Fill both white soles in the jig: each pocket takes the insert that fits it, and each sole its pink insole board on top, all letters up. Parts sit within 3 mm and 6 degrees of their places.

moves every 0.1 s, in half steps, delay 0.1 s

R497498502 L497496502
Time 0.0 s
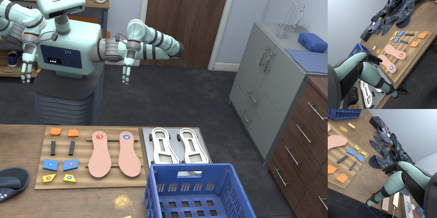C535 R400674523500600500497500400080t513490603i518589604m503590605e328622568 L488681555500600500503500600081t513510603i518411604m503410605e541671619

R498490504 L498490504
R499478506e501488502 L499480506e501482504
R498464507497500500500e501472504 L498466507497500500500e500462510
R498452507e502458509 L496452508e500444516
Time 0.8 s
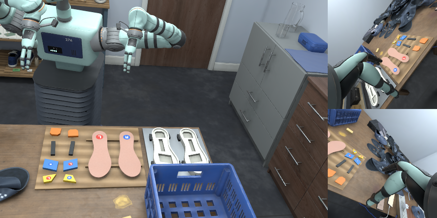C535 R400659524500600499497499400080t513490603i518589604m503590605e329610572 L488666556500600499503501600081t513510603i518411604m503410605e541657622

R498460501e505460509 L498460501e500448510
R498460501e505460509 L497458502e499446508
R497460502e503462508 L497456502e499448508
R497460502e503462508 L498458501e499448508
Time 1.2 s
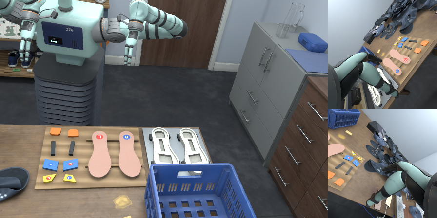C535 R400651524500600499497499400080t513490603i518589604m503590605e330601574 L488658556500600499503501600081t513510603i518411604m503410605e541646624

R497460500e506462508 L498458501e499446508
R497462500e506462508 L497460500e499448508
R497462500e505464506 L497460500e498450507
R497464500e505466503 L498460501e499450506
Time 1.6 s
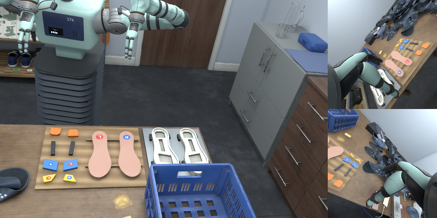C535 R399642524500600499497499400080t513490603i518589604m503590605e331592576 L488650556500600499503501600081t513510603i518411604m503410605e540634626

R497466500e505464503 L498464501500500500500e498450507
R497472500500500500500e507466502 L497472500e499452508
R497486500502500499500e504482499 L497484500
Re502498496 L497494500502500499500
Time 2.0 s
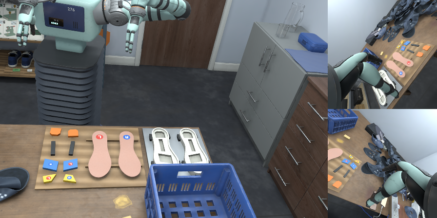C535 R399636523500600500497500400080t513490603i518589604m503590605e332584578 L488643555500600500503500600081t513510603i518411604m503410605e540624628

hold
R499496498
hold
hold
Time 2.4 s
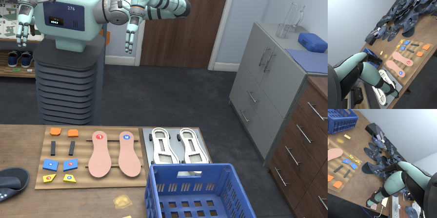C535 R400637522500600500497500400080t513490603i518589604m503590605e332584577 L488644555500600501503499600081t513510603i518411604m503410605e540622627

R498494507 B503501499
B511506497
B524513495
B536519492
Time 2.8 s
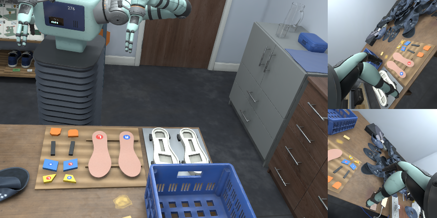C535 R400636521501600499496499400080t513490603i518589604m503590605e332584575 L488642553501600500504500600081t513510603i518411604m503410605e541622625

L509504485501500502500 B544523490
B549526489
B550526489
B546524489
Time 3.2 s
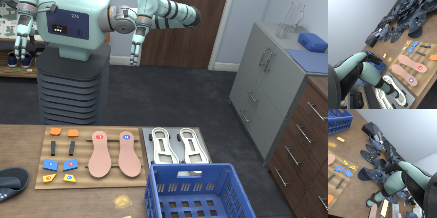C535 R407637499500600500493500400080t513490603i518589604m503590605e339584559 L496644528500600501507499600081t513510603i518411604m503410605e549622603

B538520491
B528515494
B515508497
hold
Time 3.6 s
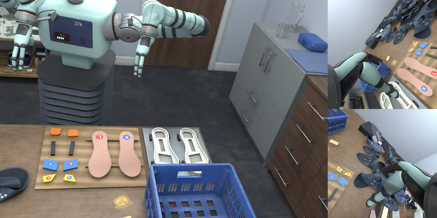C535 R410637484500600500491500400080t513490603i518589604m503590605e345583544 L501644510500600501509499600081t513510603i518411604m503410605e556622582

L494492512
hold
hold
hold
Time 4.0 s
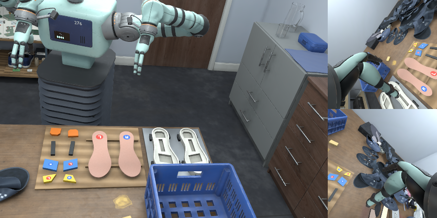C535 R410636486500600500491500400080t513490603i518589604m503590605e345583543 L500643512500600500509500600081t513510603i518411604m503410605e557622580

hold
hold
hold
hold
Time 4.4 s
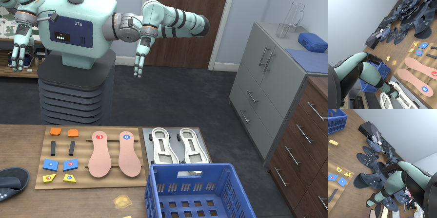C535 R410637484500600500491500400080t513490603i518589604m503590605e346584542 L501643511500600500509500600081t513510603i518411604m503410605e557622580

hold
hold
Le500512487
R498498501 Le502524480
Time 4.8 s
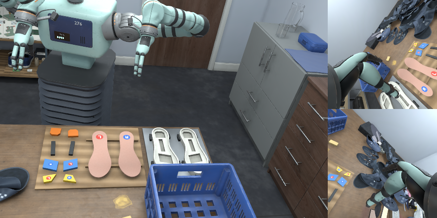C535 R410637484500600500491500400080t513490603i518589604m503590605e346584543 L501643511500600500509500600081t513510603i518411604m503410605e557622580

Le501528476
Le503534475
Le500534472
Le499536470
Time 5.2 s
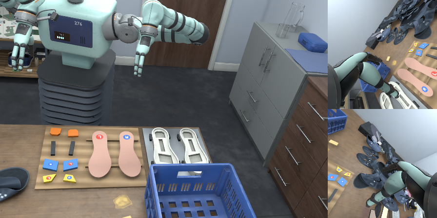C535 R410637484500600500491500400080t513490603i518589604m503590605e346584543 L501643511500600500509500600081t513510603i518411604m503410605e557629576

Le497542464
Le493548459
Le489544457
Le486544457
